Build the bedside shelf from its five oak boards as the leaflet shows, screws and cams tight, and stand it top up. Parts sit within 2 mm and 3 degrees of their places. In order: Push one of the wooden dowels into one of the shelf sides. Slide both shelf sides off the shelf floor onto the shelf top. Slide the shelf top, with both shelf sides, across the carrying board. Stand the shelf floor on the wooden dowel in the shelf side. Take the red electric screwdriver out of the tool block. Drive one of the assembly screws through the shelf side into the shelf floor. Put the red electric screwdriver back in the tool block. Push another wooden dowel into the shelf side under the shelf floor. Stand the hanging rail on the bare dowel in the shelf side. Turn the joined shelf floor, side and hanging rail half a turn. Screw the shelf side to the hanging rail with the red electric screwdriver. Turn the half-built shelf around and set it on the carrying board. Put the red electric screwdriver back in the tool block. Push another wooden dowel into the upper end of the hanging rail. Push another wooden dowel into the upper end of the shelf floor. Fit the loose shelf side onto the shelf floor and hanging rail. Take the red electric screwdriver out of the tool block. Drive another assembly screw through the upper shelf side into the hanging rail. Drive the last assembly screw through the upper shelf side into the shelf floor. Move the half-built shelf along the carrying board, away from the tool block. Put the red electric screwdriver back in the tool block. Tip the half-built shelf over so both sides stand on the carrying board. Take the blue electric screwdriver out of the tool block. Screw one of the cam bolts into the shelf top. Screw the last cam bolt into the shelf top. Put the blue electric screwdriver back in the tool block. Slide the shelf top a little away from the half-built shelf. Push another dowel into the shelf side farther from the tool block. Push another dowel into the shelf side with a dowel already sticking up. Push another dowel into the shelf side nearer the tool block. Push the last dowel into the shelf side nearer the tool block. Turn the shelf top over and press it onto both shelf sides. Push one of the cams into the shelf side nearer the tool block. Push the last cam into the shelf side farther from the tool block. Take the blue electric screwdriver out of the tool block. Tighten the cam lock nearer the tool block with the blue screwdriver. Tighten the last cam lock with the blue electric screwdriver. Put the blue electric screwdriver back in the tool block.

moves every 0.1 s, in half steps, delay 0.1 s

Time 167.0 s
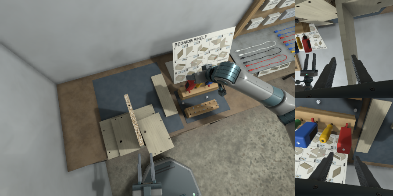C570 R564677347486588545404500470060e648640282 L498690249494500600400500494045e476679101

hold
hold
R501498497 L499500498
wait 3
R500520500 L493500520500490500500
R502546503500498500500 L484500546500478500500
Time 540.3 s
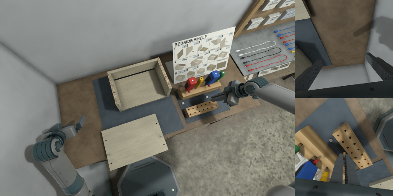C570 R595706324470595510463498407006e652602253 L399695289483582555405500469128e427697192

R352444487493446504500
R351446483494444501500
R352450489495442498500
R353456505496444497500
R361466539501452497500
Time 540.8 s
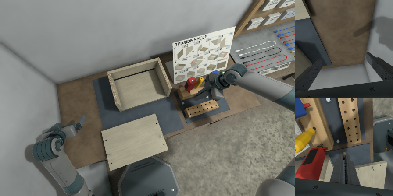C570 R564694321468594492503493400006e641610270 L399695290482582555405500469128e427697192

R373478572504462500500
R389486597507472501500e393528599
R406492606510480501500e394518589
R428494596513488502500
R449496577513494502500
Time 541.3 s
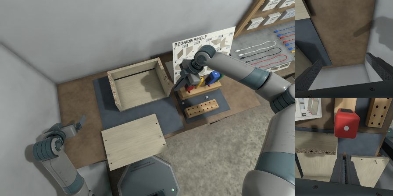C570 R538691339471595487529495404006e618616291 L399695290483582555405500469128e428697192

R471496546
hold
hold
hold
hold
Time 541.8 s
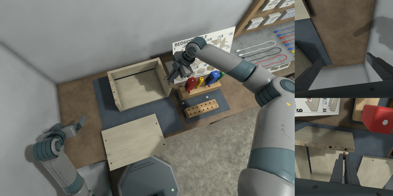C570 R533690347470595491530500405006e614617294 L399695290483582555405500469128e428697192

R500510496500498500500
R502522495
R503528494
R502526495
R500522496
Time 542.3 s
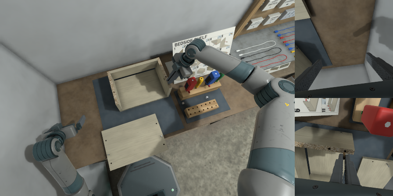C570 R534694347470595490531500405006e613619293 L399695290483582555405500469128e428697192

R498520497501500497500
R496518497
R496522497
hold
R496518497
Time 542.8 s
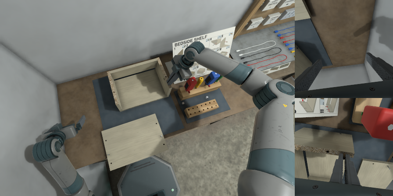C570 R534697346471595490531500405006e613620294 L399695289483582555405500469128e428697192

hold
hold
hold
R499504498
R499502498498500501510
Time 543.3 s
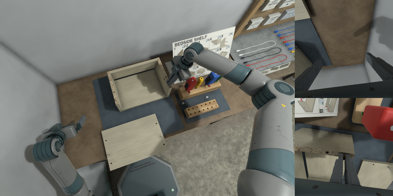C570 R534698346471595490531500405006e612621294 L399695290483582555405500469128e428697192

R499500498
hold
hold
R500492496
R503478496
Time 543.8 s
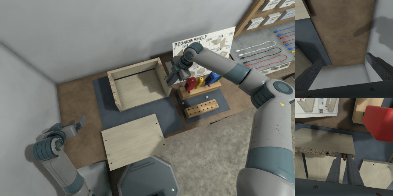C570 R534699347471595489531499405016e612621294 L399695290483582555405500469128e428697192

R503466498
R502468499
hold
hold
hold
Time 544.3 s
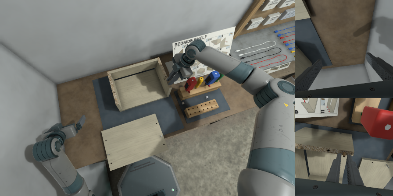C570 R534694347471595490531499405016e613619294 L399695290483582555405500469128e428697192

R498498497500500500484
hold
hold
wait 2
R498506497502500499500
R498514497
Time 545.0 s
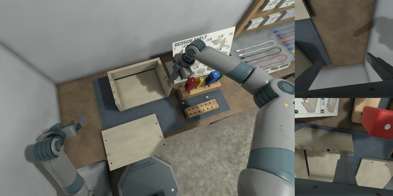C570 R534694347471595489531499405000e613619294 L399695290483582555405500469128e428697192

R498522497
R498526497501500497500
R495534496
R495542496
R495548496500500496500
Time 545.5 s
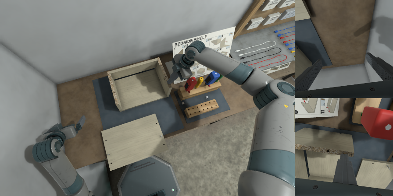C570 R534696347472595491531500405000e613620294 L399695289483582555405500469128e428697192

R494550494
R494548494
hold
hold
hold
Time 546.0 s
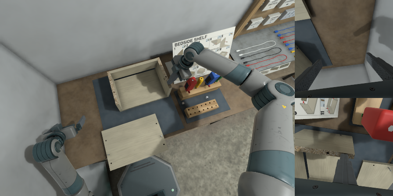C570 R534697347472596492531501405000e612621294 L399695289483582555405500469128e428697193

hold
R495530491498500501500
R495518491497498502500
R497506490495498503500
R499496489e503496498
R497494490499500503500e503492501
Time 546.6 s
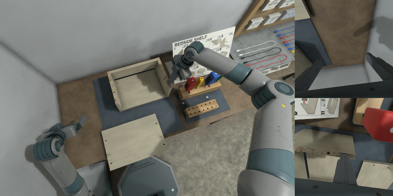C570 R534697347472595490531499405000e612620294 L399695290483582555405500469128e427697193

hold
hold
R499496494
hold
hold
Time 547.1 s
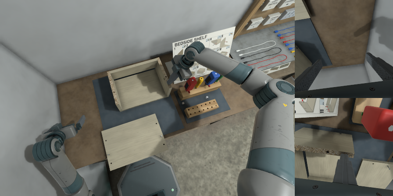C570 R534697346471595490531500405000e613619293 L399695290483582555405500469128e427697192

hold
R499498498
R501498497
hold
R499500498
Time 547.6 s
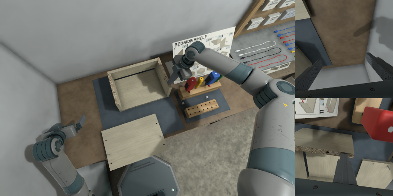C570 R534697347471595490531500405000e613619293 L399695290483582555405500469128e428697192

hold
hold
R499498498
R501484497
R500462496
R497452483500496500500
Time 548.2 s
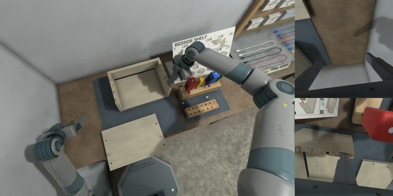C570 R535696347471595490531500405000e614619293 L399695290483582555405500469128e428697192

R490462458501492502500
R483488425503484505500
R477520394505476509500
R472542373510470513530
R468552366514470517500
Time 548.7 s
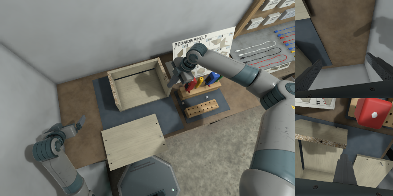C570 R532693333469594489541503409000e621619288 L399695290483582555405500469128e428697192

R460554369525468525500e556524441
R452550373537468534500e560524432
R446544376547466542500e566522422
R446536379552466551500
R449526377552466556500
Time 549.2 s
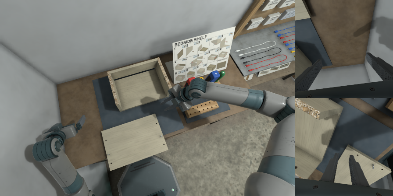C570 R523705306450586502557535426030e634624273 L399695290483582555405500469128e428697192

R454522370549466558500
R461522361541466557500
R468524353535468554500
R476528351527472547500
R482532350519476542500
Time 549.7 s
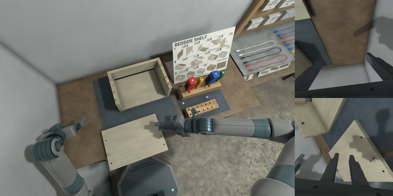C570 R514711278418556509548577458030e643633255 L399695290483582555405500469128e428697192

R487536354513484536500
R490540363509492532500e496568429
R489540378509502527500e494572421
R488540401511512524500e489572412
R489542419514522520500e484574399
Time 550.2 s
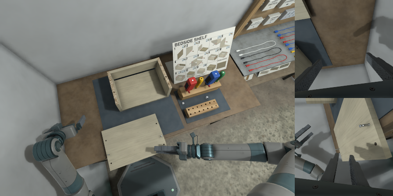C570 R512719248406533507529591470030e643648238 L399695290483582555405500469128e427697193

R491544431515530519500e479576386
R490544450520542516500e467582360
R490546469527554515500e451588335
R490544487532562512500
R493544499534568508500
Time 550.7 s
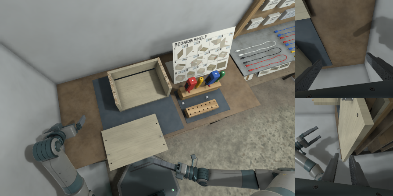C570 R510729236408516537508597479030e635666208 L399695290483582555405500469128e427697193

R495536507534566504500
R496530509529556502500
R498518508521540500500
hold
hold
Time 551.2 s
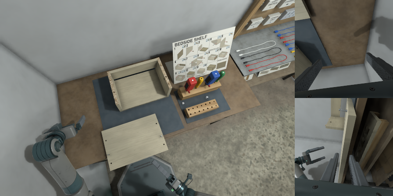C570 R509735237430501572500600499030e617678183 L398695290483582555405501469128e427697193

R500500500
hold
hold
R491500505
R479502519501500502500
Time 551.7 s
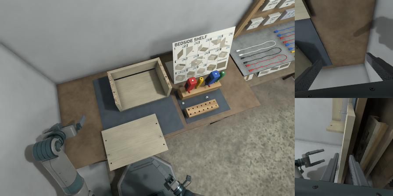C570 R509736238432501573501600500030e617678183 L399695290483582555405500469128e428697193

R465502536
R456502548e473526525
R452500553
R450498554
R452498550
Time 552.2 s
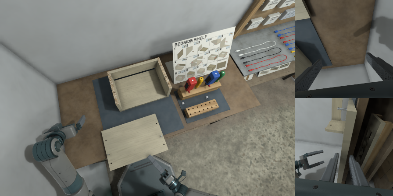C570 R500736247432500573500600500030e610684187 L399695290483582555405500469128e427697193

R457498542
R471498530
hold
R495498503
hold
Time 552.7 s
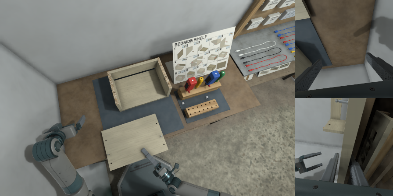C570 R493736254432500573500600500030e606686189 L399695290483582555405500469128e427697193

R499500498500500500470
hold
hold
hold
hold
